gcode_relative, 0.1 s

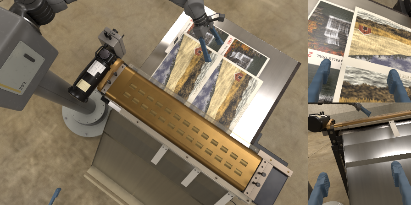R 444 -417 914, 15 97 -19, 99 -15 0, 124. L 739 511 981, 70 -24 -67, -15 -97 20, 114. Camera 671 -13 1889, -9 17 -98, 89 45 0

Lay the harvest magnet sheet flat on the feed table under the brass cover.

T1 G91 G1 X0.0 Y0.0 Z0.0 A0.0 B0.0 C0.0 S124.0
T2 G91 G1 X-7.7 Y6.0 Z12.8 A0.0 B0.0 C0.0 S119.2
